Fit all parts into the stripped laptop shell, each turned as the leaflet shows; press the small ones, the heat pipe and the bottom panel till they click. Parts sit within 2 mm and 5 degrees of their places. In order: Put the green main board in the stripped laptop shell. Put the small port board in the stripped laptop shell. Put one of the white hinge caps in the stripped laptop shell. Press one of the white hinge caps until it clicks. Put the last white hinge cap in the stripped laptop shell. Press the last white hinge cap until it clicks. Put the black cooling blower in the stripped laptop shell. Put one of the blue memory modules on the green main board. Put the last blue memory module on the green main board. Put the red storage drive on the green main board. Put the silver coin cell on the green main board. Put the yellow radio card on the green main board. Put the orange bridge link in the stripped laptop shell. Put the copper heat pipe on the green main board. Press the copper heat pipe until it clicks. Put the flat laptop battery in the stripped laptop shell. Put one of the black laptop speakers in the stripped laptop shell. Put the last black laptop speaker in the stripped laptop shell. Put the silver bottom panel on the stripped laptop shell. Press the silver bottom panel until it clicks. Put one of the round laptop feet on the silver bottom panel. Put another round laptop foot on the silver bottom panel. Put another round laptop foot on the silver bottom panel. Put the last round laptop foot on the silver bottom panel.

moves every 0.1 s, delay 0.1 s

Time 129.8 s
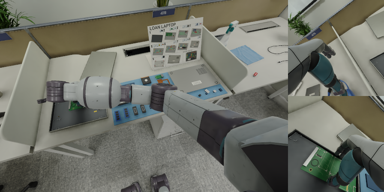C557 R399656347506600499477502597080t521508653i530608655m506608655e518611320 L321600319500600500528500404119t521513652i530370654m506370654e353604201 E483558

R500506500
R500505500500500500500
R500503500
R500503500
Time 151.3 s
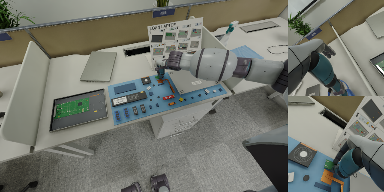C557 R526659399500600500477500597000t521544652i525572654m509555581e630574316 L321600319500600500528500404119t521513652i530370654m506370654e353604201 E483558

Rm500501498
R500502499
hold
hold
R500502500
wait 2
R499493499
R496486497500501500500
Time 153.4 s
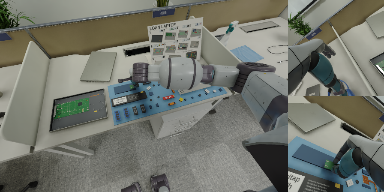C557 R477653369497600500483499599000t521544652i525572654m509556578e597592329 L321600319500600500528500404119t521513652i530370654m506370654e353604201 E483558

R451501470500501501500e454519507
R452501471500501501500e452518505
R452500471e451517503
R452501471500501500500e449517501
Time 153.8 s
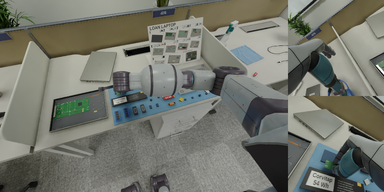C557 R456653356495600500485499599000t521544652i525572654m509556578e577599332 L321600319500600500528500404119t521513652i530370654m506370654e353604201 E483558

R451501471500502501500e448515499
R452503471e449514497
R456506473500501501500e453514494
R462509477500501501500e460512493
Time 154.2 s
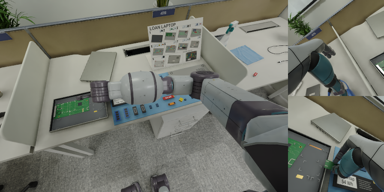C557 R436654344494600500487499599000t521544652i525572654m509556578e556606330 L321600319500600500528500404119t521513652i530370654m506370654e353604201 E483558

R474511484
R485513491
R494509496
R499503499
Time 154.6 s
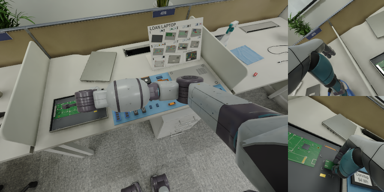C557 R426658338494600500488499599000t521544652i525572654m509556578e547609328 L321600319500600500528500404119t521513652i530370654m506370654e353604201 E483558

hold
hold
hold
R499501500500499498500
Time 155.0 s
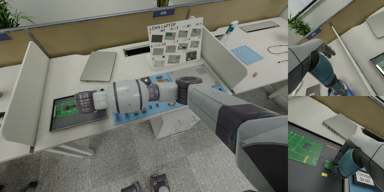C557 R425658338493600500488499599000t521544652i525572654m509556578e548609328 L321600319500600500528500404119t521513652i530370654m506370654e353604201 E483558

R499502501500497497500
R499502501500497497500
R500503501
R500503500
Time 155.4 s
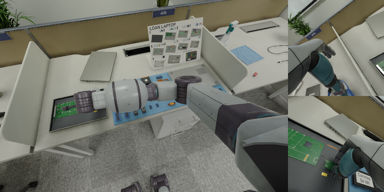C557 R425660339497600500485500599000t521544652i525572654m509556578e546608328 L321600319500600500528500404119t521513652i530370654m506370654e353604201 E483558

hold
R500501500
R499502500
R499503500
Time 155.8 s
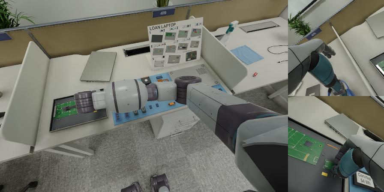C557 R425660339497600500485500599000t521544652i525572654m509556578e546608328 L321600319500600500528500404119t521513652i530370654m506370654e353604201 E483558

R500503499
R500500500
hold
hold
hold
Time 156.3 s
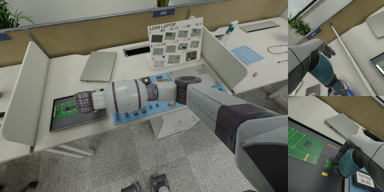C557 R425660339497600500485500599000t521544653i525571654m509556578e546609328 L321600319500600500528500404119t521513652i530370654m506370654e353604201 E483558

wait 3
Rt501506498i500495498m500500503
Rt501501500i499500500m500499508
Rt500496501i498505501m500500508
Rt500495501i499506501m500499510
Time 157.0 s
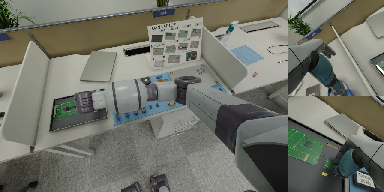C557 R425660339497600500485500599000t521543653i524573654m509555585e546609328 L321600319500600500528500404119t521513652i530370654m506370654e353604201 E483558

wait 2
Rm500500502
hold
R500499500
R500497500
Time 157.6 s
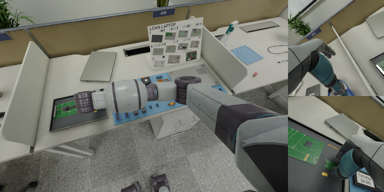C557 R425660339497600500485500599006t521539653i524577655m509554593e546609328 L321600319500600500528500404119t521513652i530370654m506370654e353604201 E483558

R501491500
R504484500
R516482502500499500500
R531485505500498499500i500499500e531490508
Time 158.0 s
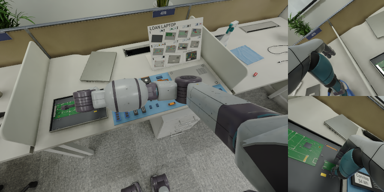C557 R426655339497600500485500599006t521539653i524578655m509554593e549607329 L321600319500600500528500404119t521513652i530370654m506370654e353604201 E483558

R544490508500497499500e546488507
R551493509500497500500e555488504
R555497509499497500500e559489500
R555498509499497499500e560487497
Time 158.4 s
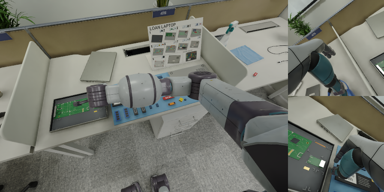C557 R445651342497600500480499598006t521539653i524577655m509554593e571602331 L321600319500600500528500404119t521513652i530370654m506370654e353605201 E483558

R555498510500497499500e559485495
R555499509500497500500e560482492
R555501508499497500500e560481489
R555499509499497500500e558478485
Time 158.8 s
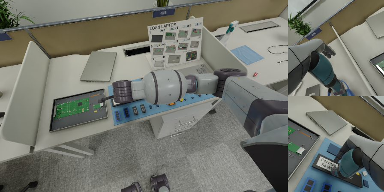C557 R469650345497600500476499597006t521539653i524577655m509554593e596595328 L321600319500600500528500404119t521513652i530370654m506370654e353604201 E483558

R555499509500497499500e557476483
R555499510500497499500e555474480
R554500509499497499500e554472478
R554499509499497500500e552470475
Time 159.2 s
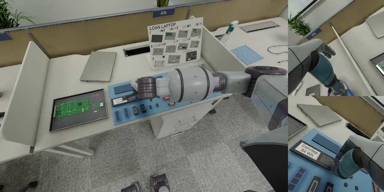C557 R492650349498600500472499596006t521539653i524577655m509554593e620584319 L321600319500600500528500404119t521513652i530370654m506370654e353604201 E483558

R555499509500497500500e550468473
R555499509500497500500e548466470
R555499509500497500500e544466468
R555499509500497500500e539465468
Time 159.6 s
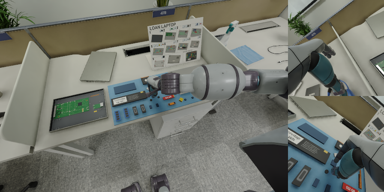C557 R515650353498600500467499594006t521539653i524577655m509554593e640570307 L321600319500600500528500404119t521513652i530370654m506370654e353604201 E483558

R555500509499497500500
R554499510500497500500
R555500510500497500500
R555499509500497500500
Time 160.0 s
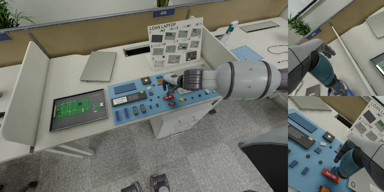C557 R538650357499600500463499593006t521539653i524577655m509554593e654556293 L321600319500600500528500404119t521513652i530370654m506370654e353604201 E483558

R555498509500497500500
R554499509500498500500
R554500509500498500500
R555500510500497500500
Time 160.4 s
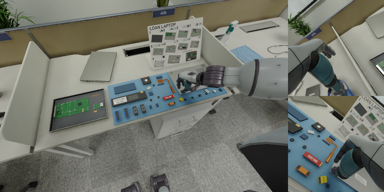C557 R562649361499600500459499591006t521539653i524577655m509554593e662543280 L321600319500600500528500404119t521513652i530370654m506370654e353604201 E483558

R555499509499497500500
R555499509499497500500
R555500509500497500500
R554502509500497500500
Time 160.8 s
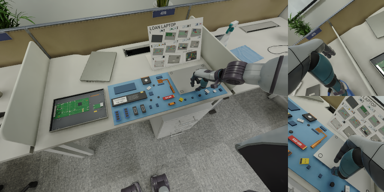C557 R585649364499600500455500589006t521539653i524577655m509554593e666533270 L321600319500600500528500404119t521513652i530370654m506370654e353604201 E483558

R551504508500497500500e504489487
R547506508500498500500
R535510507500498500500
R523515503
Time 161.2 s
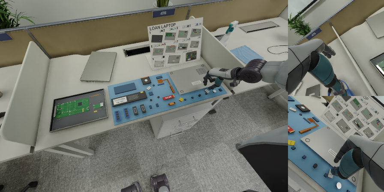C557 R606651368499600500452499588006t521539653i524577655m509554593e667530267 L321600319500600500528500404119t521513652i530370654m506370654e353605201 E483558

R511511502500499499500
R504505501
hold
hold
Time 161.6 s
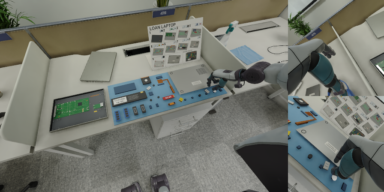C557 R610655368500600500451500587006t521539653i524577655m509554593e667531267 L321600319500600500528500404119t521513652i530370654m506370654e353604201 E483558

R499500499t500502500i500498500
R497501499t500505499i500497499
R496501498t500502500i500499500
R495501497t500502500i500499500
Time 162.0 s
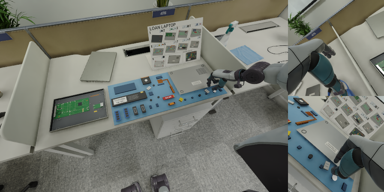C557 R609655368500600500451500587002t521542653i524574654m509554593e667531267 L321600319500600500528500404119t521513652i530370654m506370654e353604201 E483558

R495501497t501505499i501495499m500500498
R495502498t500499500i500500501m499500500
R496502498t500498500i500501500m500500501
R496502498
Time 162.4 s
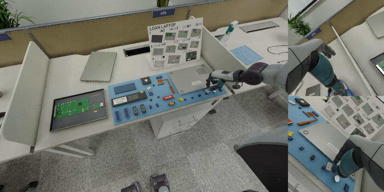C557 R607656367500600500451500587000t521544653i524573655m508554592e667531268 L321600319500600500528500404119t521513652i530370654m506370654e353604201 E483558

R496503498i500501500
R496504498
R498504498
R499505499
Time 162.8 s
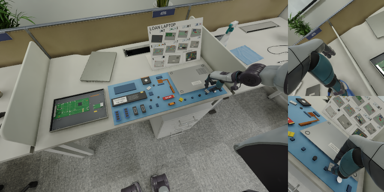C557 R606657366500600500451500587002t521542653i524575655m509554593e667532268 L321600319500600500528500404119t521513652i530370654m506370654e353604201 E483558

R500505500
R500506500
R501505500
R500504500
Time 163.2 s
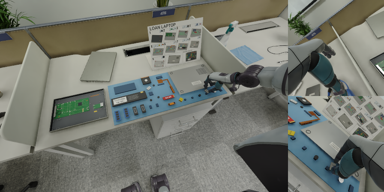C557 R606659366500600500451500587002t521542653i524575655m509554593e666533269 L321600319500600500528500404119t521513652i530370654m506370654e353604201 E483558

R500502500
R500502500
R500500500
hold
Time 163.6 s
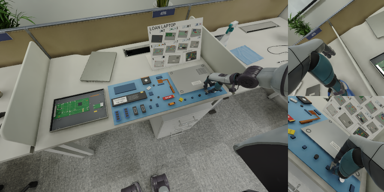C557 R606660366500600500451500587002t521542653i524575655m509554593e666533269 L321600319500600500528500404119t521513652i530370654m506370654e353604201 E483558

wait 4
Rt500502500i500498500
R500501500t500505500i500495500
hold
R500502500t500504500i501494500
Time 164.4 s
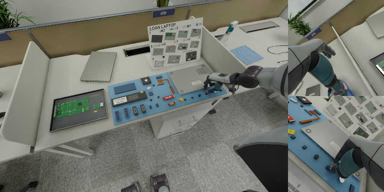C557 R606660366500600500451500587000t521544653i524573655m509554593e666533269 L321600319500600500528500404119t521513652i530370654m506370654e353604201 E483558

Rt500499500i501493500
Rt500502499
Rt501507498i501493497m500500499
R501502499t501512497i502490496m500499496
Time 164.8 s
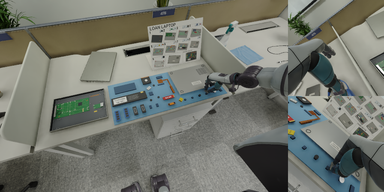C557 R606660367500600500451500587000t521543653i524569656m509554593e666533269 L321600319500600500528500404119t521513652i530370654m506370654e353604201 E483558

Rt502514496i502490495
Rm500500496
Rt502514496m500500496
Rm500500496
